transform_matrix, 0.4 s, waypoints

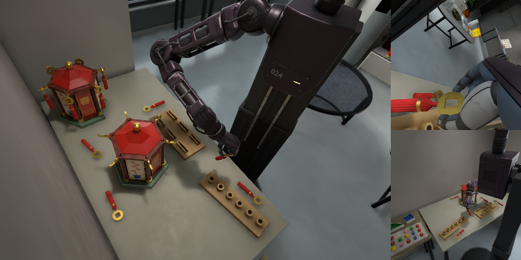R 240 -49 191, 18 25 -95, -59 80 10, 22, tips 13 15 105, 12 63 105, 5 37 59, -9 34 52, -18 33 47. Base. Camera 740 18 910, -57 -25 -78, -54 84 12
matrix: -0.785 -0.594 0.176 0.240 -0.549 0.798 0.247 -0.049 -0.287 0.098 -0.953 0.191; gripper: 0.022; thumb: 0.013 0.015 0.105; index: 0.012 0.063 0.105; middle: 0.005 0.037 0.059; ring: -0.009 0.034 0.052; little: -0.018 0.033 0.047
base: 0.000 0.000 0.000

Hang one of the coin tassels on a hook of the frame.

matrix: -0.785 -0.594 0.175 0.240 -0.550 0.799 0.245 -0.046 -0.286 0.096 -0.954 0.191; gripper: 0.007; thumb: 0.013 0.021 0.104; index: 0.013 0.058 0.105; little: -0.018 0.034 0.048
base: 0.002 -0.031 -0.051
